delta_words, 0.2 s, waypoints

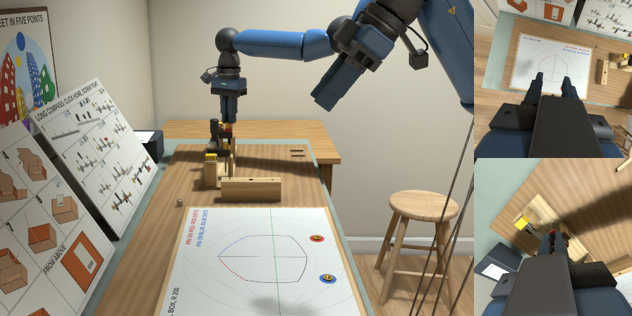R -26 350 1387, -1 100 0, 85 0 -53, 12. L 135 155 750, -59 81 2, 2 0 100, 40. Base. Camera 475, 0 32 95, 100 1 0

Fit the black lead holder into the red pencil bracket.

R right 1 near 1 tipaway 0 open 13 L right 1 tipaway 0
